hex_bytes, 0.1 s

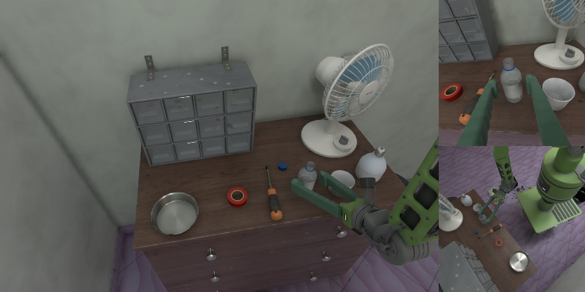R 253 667 486, -26 50 83, 96 0 30, 72. Camera 742, -3 71 70, 100 5 0

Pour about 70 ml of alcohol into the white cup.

8008048628008008007B7
